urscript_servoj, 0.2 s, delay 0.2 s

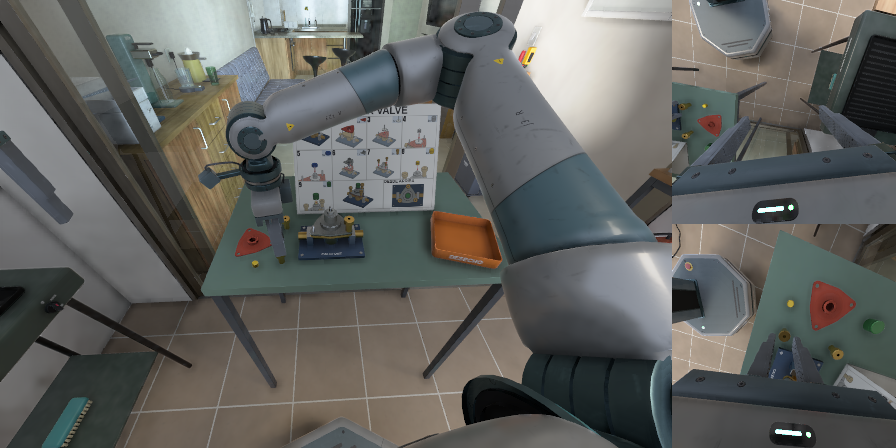R joints 113 22 -108 111 -73 75 1, 525 -51 64, 0 -1 -100, 99 -14 0, 32. L joints 131 50 -109 103 117 -97 50, 543 316 235, 0 0 -100, 0 100 0, 128. Torso joints 577. Camera 133 -30 468, 68 -28 -68, -38 -93 0
servoj([1.9770, 0.3871, -1.8835, 1.9401, -1.2738, 1.3079, 0.0212]) # right
rq_move(191) # right
servoj([2.2870, 0.8785, -1.9092, 1.7946, 2.0496, -1.6985, 0.8695]) # left
rq_move(0) # left
set_torso([0.577])

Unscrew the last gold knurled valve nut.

servoj([2.2019, 0.5400, -1.9978, 1.9973, -1.1086, 1.3080, 0.9055]) # right
